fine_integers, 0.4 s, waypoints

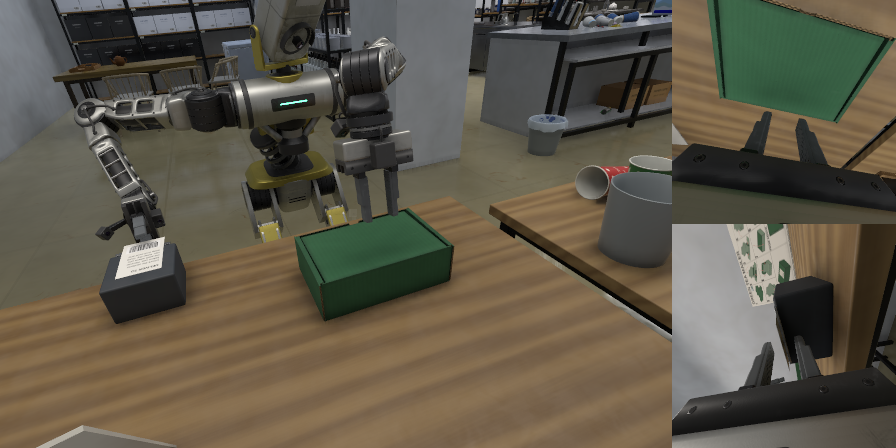R 366 -402 74, 99 14 0, 0 -1 -100, 30. L 614 3 162, 21 0 -98, 0 100 0, 35. Base. Camera 1077 -221 448, -82 26 -51, 35 94 -8
36614,-40169,7426,-12751,11040,-11109,3012,61371,308,16165,30,29314,-22,3507,0,0,0

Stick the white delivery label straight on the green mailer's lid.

36601,-40163,7422,-12746,11053,-11096,12,61328,225,16185,30,29313,-20,3507,4,0,0
